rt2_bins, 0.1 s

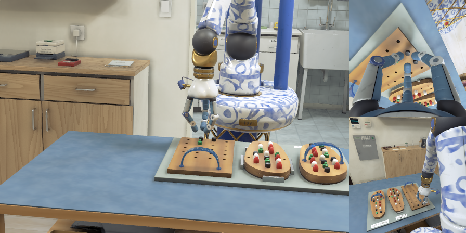R 405 -99 864, 1 0 -100, -37 93 0, 21, tips 0 -18 146, 16 9 147, -16 9 146. Base. Camera 1938 19 1269, -96 -13 -24, -14 99 3

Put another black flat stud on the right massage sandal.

0 128 128 123 128 128 128 217 128 128 128 128 128 128 128 128 128 128 128 128
